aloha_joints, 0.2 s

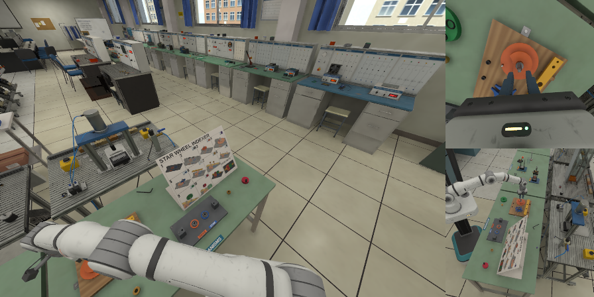R joints -86 72 45 0 64 94, 107 739 102, 0 0 -100, 14 99 0, 26. Torso joints 595. Base. Camera 7 161 835, 75 10 -65, 13 -99 0
[-1.508, 1.250, 0.778, -0.003, 1.111, 1.649, 0.23, 0.595, 0.000, 0.000, 0.000]

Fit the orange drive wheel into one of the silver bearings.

[-1.513, 1.264, 0.770, -0.003, 1.105, 1.653, 0.23, 0.595, 0.000, 0.000, 0.000]
